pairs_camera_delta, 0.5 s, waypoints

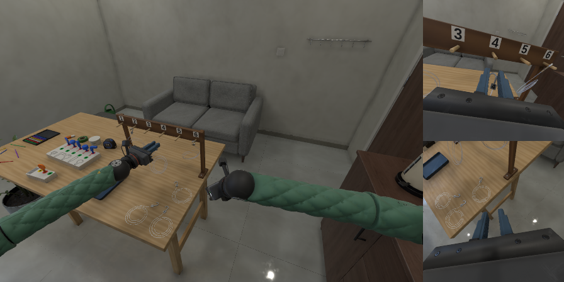R 3 188 734, -39 28 88, 83 -31 46, 22. L -273 17 907, 51 -49 71, 86 29 -42, 18. Camera 730, 0 -83 -55

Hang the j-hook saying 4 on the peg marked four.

R: position x=-1 y=+0 z=+0 rotation rx=-0.1 ry=+0.4 rz=+0.2 | L: position x=+4 y=-28 z=-18 rotation rx=+10.0 ry=-4.5 rz=-9.2 grip=-18
